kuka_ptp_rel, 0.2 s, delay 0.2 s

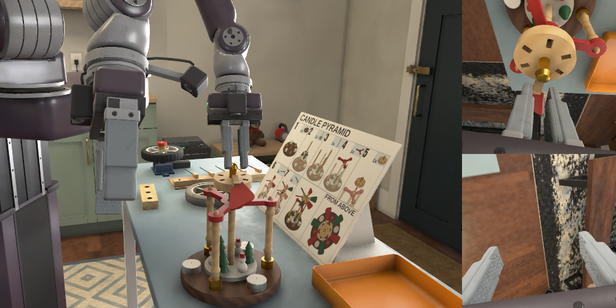R joints 32 -3 47 112 93 -18 19, 323 -440 303, 15 -47 -87, 49 -73 48, 94. L joints -33 10 57 80 52 20 -87, 394 -98 251, 13 -40 -91, 95 31 0, 18. Torso joints 858. Base. Camera 512 -825 459, -17 95 -26, 98 18 2

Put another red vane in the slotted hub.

R: PTP_REL {A1 0.10, A2 0.35, A3 -0.13, A4 -0.20, A5 0.06, A6 0.06, A7 -0.15}
R: GRIP(94.0)
L: PTP_REL {A1 5.55, A2 -5.00, A3 0.17, A4 7.86, A5 2.19, A6 -3.07, A7 6.81}
L: GRIP(26.7)
